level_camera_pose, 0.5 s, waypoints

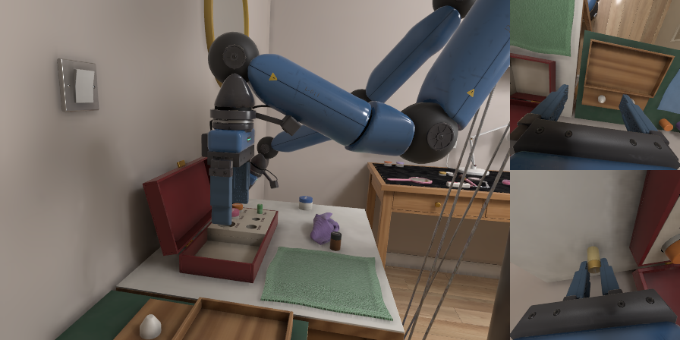R -60 359 1135, -48 87 11, -21 0 -98, 22. L -32 171 512, 0 100 0, -22 0 -98, 94. Base. Camera 404, 1 21 98, 100 -3 0
R485590534452587511479500402022 L492543378500600500478500402094 B500500500

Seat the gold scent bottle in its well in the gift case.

R485581533452587511479500402018
